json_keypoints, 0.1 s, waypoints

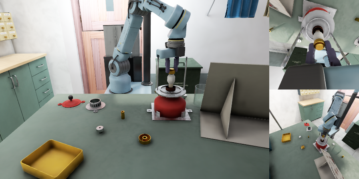R 474 297 201, 1 1 -100, 42 -91 -1, 27. Base. Camera 1184 180 405, -92 -7 -39, -6 100 -3
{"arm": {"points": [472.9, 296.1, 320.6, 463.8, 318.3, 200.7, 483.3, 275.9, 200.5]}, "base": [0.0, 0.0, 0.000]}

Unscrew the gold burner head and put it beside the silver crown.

{"arm": {"points": [464.4, 288.3, 322.7, 447.7, 294.1, 202.5, 483.2, 283.8, 202.8]}, "base": [0.0, -0.3, 0.000]}
